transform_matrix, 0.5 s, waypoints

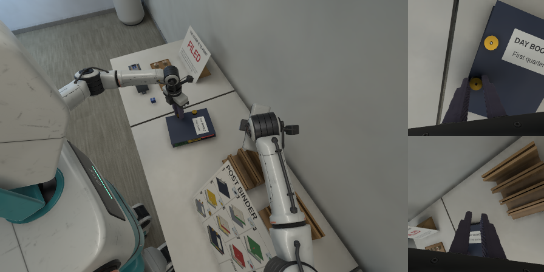R 605 -69 282, 42 35 -84, -69 -48 -54, 18. L 536 298 53, 0 -1 -100, 7 -100 1, 24. Base. Camera 233 -268 887, 33 40 -86, 76 -65 -1
right matrix: 0.590 -0.692 0.416 0.605 -0.806 -0.479 0.348 -0.069 -0.041 -0.541 -0.840 0.282; gripper: 0.018
left matrix: 0.998 0.070 0.003 0.536 0.070 -0.998 -0.006 0.298 0.003 0.006 -1.000 0.053; gripper: 0.024
base: 0.000 0.000 0.000

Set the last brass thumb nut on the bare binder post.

right matrix: 0.590 -0.692 0.415 0.606 -0.806 -0.479 0.348 -0.068 -0.042 -0.540 -0.841 0.282
left matrix: 0.975 -0.222 0.002 0.536 -0.222 -0.975 0.001 0.299 0.002 -0.002 -1.000 0.049; gripper: 0.034
